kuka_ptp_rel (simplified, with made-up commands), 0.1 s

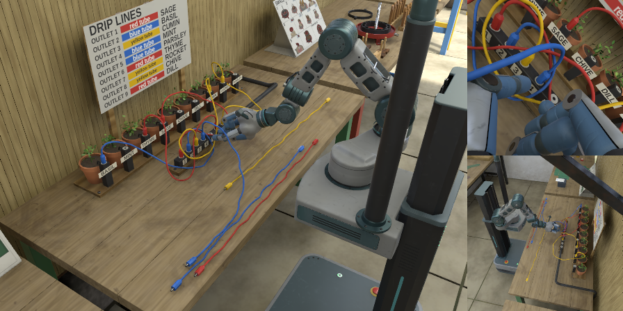R joints 109 -118 40 121 -10 -43 84, 547 -23 80, 85 27 -45, 26 -96 -7, 21, tips 0 -38 158, -17 0 123, 0 2 149, 23 0 94. Torso joints 545. Base. Camera -217 1057 916, 45 -68 -58, -84 -54 -1

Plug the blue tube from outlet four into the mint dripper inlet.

PTP_REL {A1 0.74, A2 1.05, A3 -5.44, A4 2.53, A5 -1.12, A6 4.94, A7 -0.56}
GRIP(19.7)
